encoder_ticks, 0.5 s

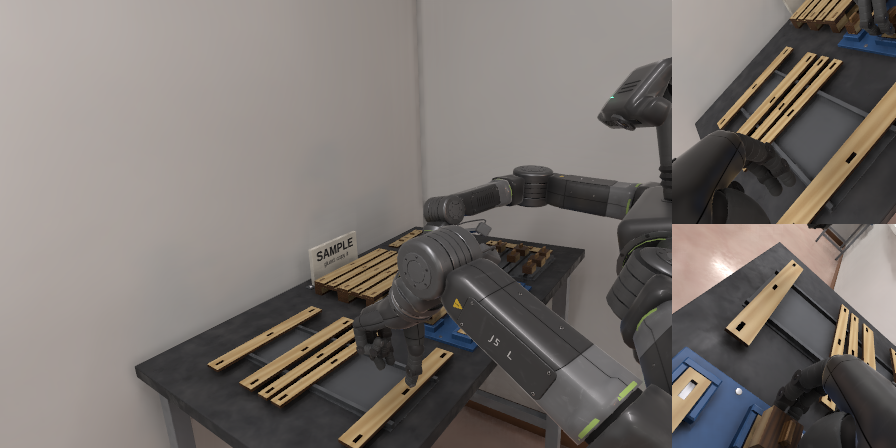R joints 106 10 -93 85 107 -53 -20, 468 134 48, 0 1 -100, -2 100 1, 31, tips 15 23 124, 24 68 125, 6 68 125, -10 43 56, -22 42 51. L joints 121 110 -83 122 101 -79 -3, 336 453 128, 0 0 -100, -96 29 0, 41, tips 15 -19 125, 24 -75 126, 6 -75 126, -10 -40 66, -21 -39 60. Torso joints 171. Base. Camera 14 907 502, 65 -71 -27, -75 -66 -8
3249,2164,992,3020,3268,1450,1816,31,15,23,124,24,68,125,6,68,125,-10,43,56,-22,42,51,3422,3305,1106,3437,3192,1150,2010,41,15,-19,125,24,-75,126,6,-75,126,-10,-40,66,-21,-39,60,171,0,0,2048

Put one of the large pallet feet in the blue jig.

3237,2164,988,3020,3259,1459,1812,16,17,42,119,23,59,122,6,57,121,-11,43,55,-21,41,51,3422,3305,1106,3437,3192,1150,2010,41,15,-19,125,24,-75,126,6,-75,126,-10,-40,66,-21,-39,60,171,0,0,2048
